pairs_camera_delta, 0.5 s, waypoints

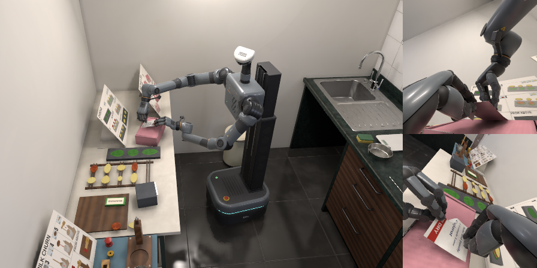R -395 -95 2329, -2 79 62, -35 57 -74, 0, tips 15 37 123, 24 48 124, 6 50 124, -13 51 121. L -313 -82 2305, -96 12 25, 27 42 86, 0, tips 17 -41 123, 24 -50 125, 6 -51 124, -13 -46 120. Base. Camera 1475, 3 -79 -61

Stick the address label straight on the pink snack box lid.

R: position x=-1 y=+17 z=+10 rotation rx=-0.1 ry=-0.1 rz=+0.1 thumb thumb_x=+0 thumb_y=+3 thumb_z=-1 index index_x=+0 index_y=+2 index_z=+0 middle middle_x=+0 middle_y=+0 middle_z=+0 ring ring_x=+0 ring_y=+0 ring_z=+0 | L: position x=-1 y=+0 z=+1 thumb thumb_x=+3 thumb_y=-9 thumb_z=-3 index index_x=-1 index_y=+9 index_z=-4 middle middle_x=+0 middle_y=+5 middle_z=-2 ring ring_x=+0 ring_y=+1 ring_z=+0 | base forward=+0 left=+0 turn_left=+0.0
